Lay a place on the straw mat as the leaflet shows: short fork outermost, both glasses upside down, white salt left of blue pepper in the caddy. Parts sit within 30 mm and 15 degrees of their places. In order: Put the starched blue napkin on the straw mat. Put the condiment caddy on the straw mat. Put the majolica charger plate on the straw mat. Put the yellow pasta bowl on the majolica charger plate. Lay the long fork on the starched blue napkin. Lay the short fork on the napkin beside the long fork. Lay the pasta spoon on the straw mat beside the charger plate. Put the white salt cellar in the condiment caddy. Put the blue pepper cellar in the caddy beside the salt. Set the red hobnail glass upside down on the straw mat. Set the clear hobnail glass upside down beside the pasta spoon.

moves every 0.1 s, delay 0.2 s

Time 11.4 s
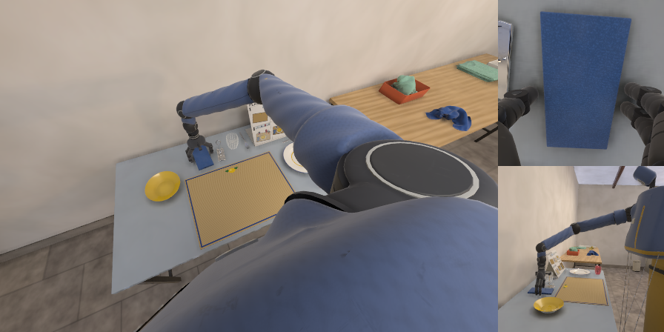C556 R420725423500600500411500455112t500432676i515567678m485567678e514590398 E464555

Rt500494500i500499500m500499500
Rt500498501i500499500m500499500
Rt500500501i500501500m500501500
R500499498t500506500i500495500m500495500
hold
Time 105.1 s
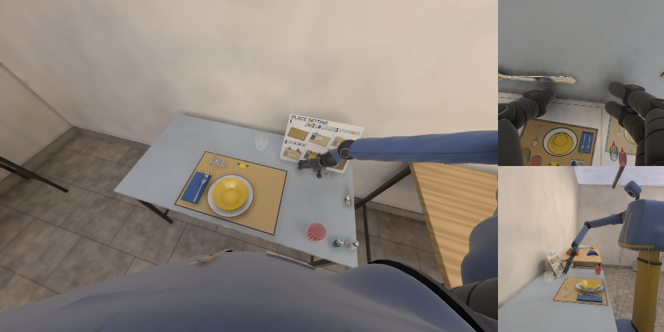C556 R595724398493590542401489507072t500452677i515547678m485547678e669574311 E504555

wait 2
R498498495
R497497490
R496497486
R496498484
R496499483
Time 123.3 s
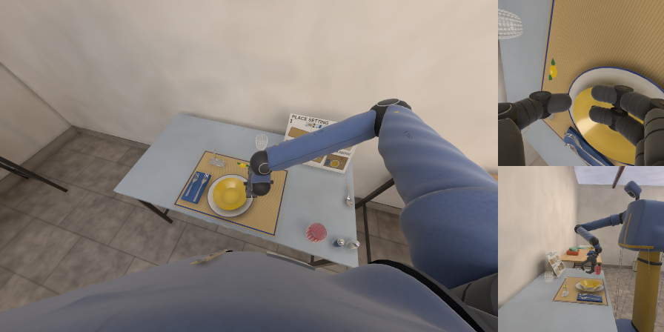C556 R508697357488583555492554416022t500477659i515522660m485522660e618591350 E504555

R561501499500524507500e552496468
R560501500500524507500e553494465
R560502500499524507500e556493461
R560503499498524508500e555491455
R560503499498523507500e555490452
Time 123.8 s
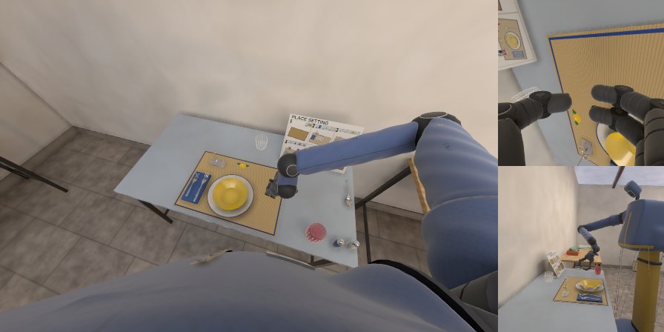C556 R540698357501582557450549429022t500477659i515522660m485522660e644590333 E504555

R561504500497523507500e554487449
R560505500496522508500e549484446
R560506500495522508500
R560507501494522508500
R560508501493521508500
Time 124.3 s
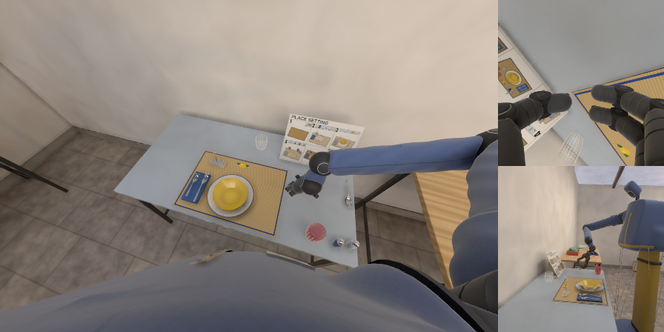C556 R572701357511586549419537454022t500477659i515522660m485522660e669583309 E504555

R561509501493521508500e530483453
R559510500492520508500e525483459
R560511501491520508500e519486464
R560512502490520508500e517489468
R560513502489520509500e513491473
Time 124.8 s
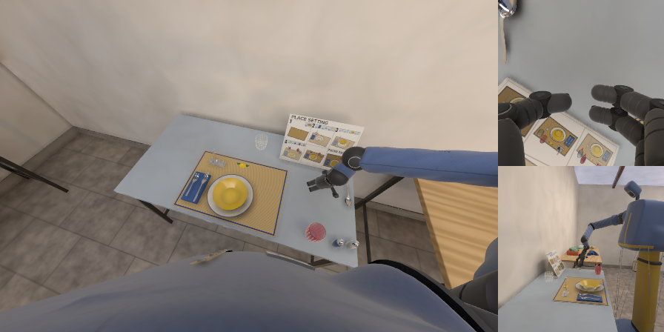C555 R607708358514594530402518488022t500477659i515522660m485522660e683575287 E504555

R559514501488519509500e510493479
R557514501488518509500e506495486
R554513502488517508500
R543511501491514506500
R529507500494509504500
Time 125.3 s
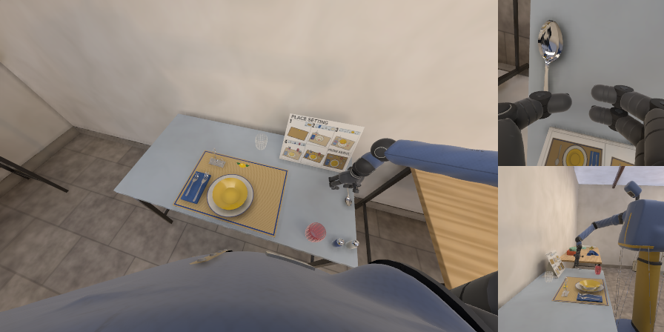C555 R635715358505599509402504517022t500477659i515522660m485522660e687572278 E504555

R514503499497505502500
hold
hold
hold
hold
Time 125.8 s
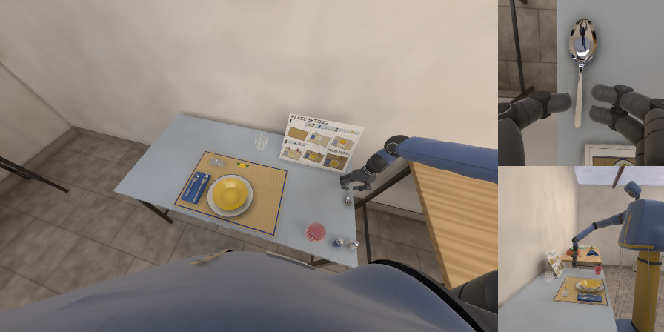C555 R646719358500600500404500529022t500477659i515522660m485522660e687573277 E504555

hold
hold
R498498499
hold
hold
hold
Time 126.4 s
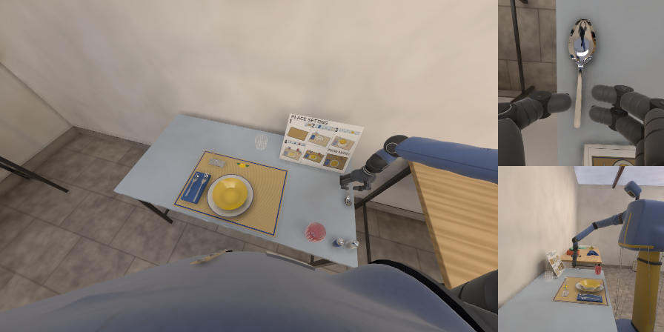C555 R645719358500600500404500529022t500477659i515522660m485522660e687573277 E504555

R499499500
R499501499
R499503499
R499504499
R499504500
R500504500500500500500
R500504499
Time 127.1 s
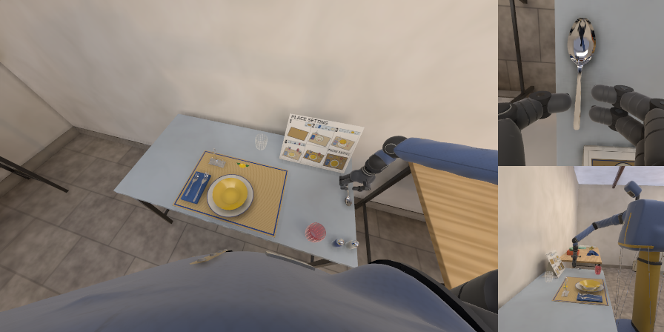C555 R645721358500600500404500529022t500477659i515522660m485522660e687574278 E504555

R500504499
R499504499500500500500
R499504499
R499504499
R499504499
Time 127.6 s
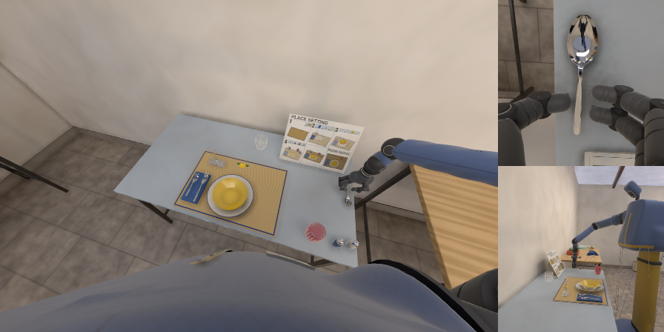C555 R646724359500600500404500529022t500477659i515522660m485522660e686575279 E504555

R499504499
R499504499
R499503500
R499503500
R499504500
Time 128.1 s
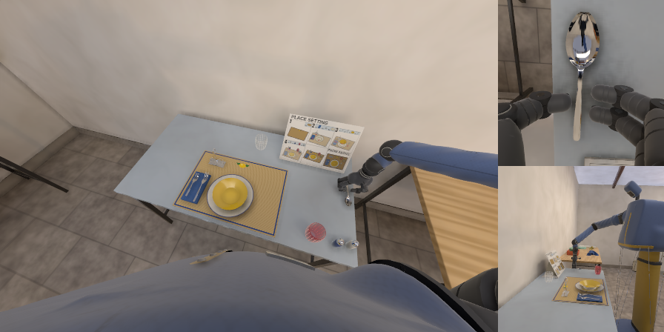C555 R646727358500600500404500529022t500477659i515522660m485522660e686577280 E504555

R499504499
R499504499
R499504499
R499504499
R500504499
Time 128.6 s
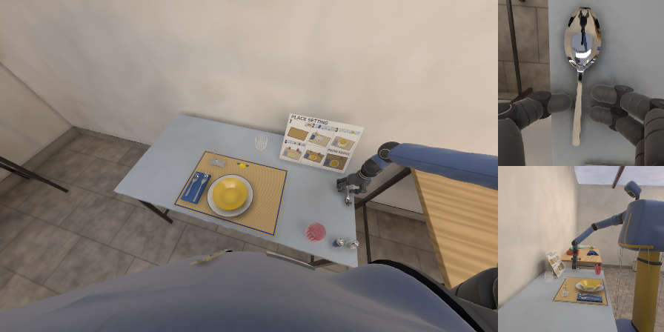C555 R646729359500600500404500529022t500477659i515522660m485522660e685578281 E504555

R500498499
hold
hold
hold
hold
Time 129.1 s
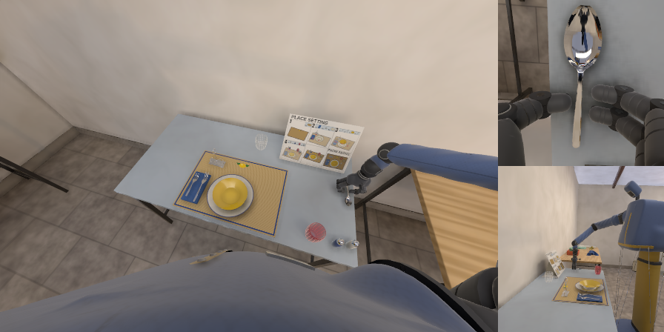C555 R646730359500600500404500529023t500477659i515522660m485522660e685578281 E504555

hold
Rt500507500i500495500m500495500
hold
Ri500495500m500495500
Rt500503500i500495500m500495500
Rt500503500i500495500m500495500
Ri500495500m500495500
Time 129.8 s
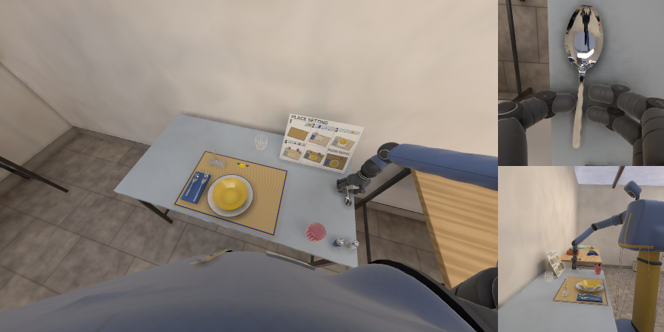C555 R646730359500600500404500529010t500484659i515516660m485516660e685578281 E504555

Rt500503500i500495500m500495500
Rt500499500i500499500m500499500
Rt500501499i500499499m500499499
R499499499t500502497i500499498m500498498
Rt500503498
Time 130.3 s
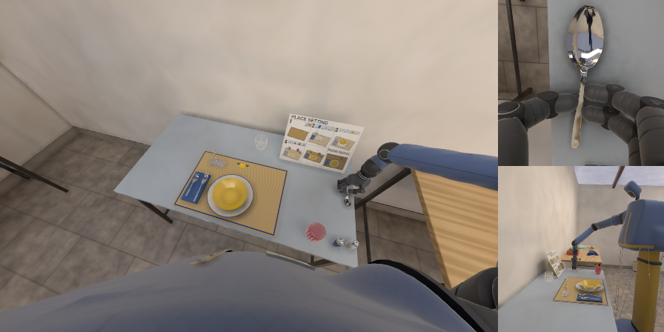C555 R646730359500600500404500529005t500484659i515512661m485512661e685578281 E504555

Rt500503499i500497499
R499498499m500498499
hold
hold
R499494499
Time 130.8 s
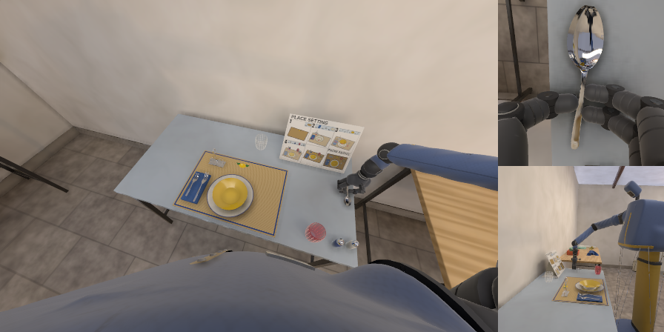C555 R646730358500600500404500529004t500485658i515512660m485512660e685578281 E504555

R499491499
R499489499
R499488499
R499484499
R498480499499499500500
